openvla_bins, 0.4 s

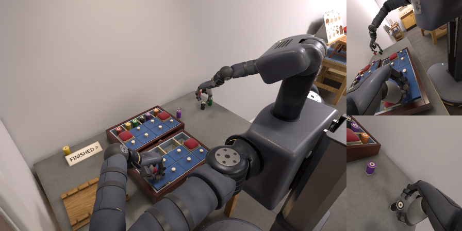R 175 -90 1292, 0 80 61, -79 -37 49, 37, tips 15 21 124, 23 73 125, 6 73 125, -10 40 66, -22 39 60. L -58 227 830, 17 81 57, -66 52 -54, 3, tips 15 -37 124, 24 -58 126, 6 -53 125, -10 -42 56, -22 -42 51. Base. Camera 776, 0 -80 -60

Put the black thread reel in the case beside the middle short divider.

128 136 135 128 128 128 60 128 132 128 128 122 128 128 122 128 128 128 128 128 128 128 126 132 132 130 120 138 0 128 128 128 128 128 128 128 128 128 128 128 128 128 128 128 128 128 128
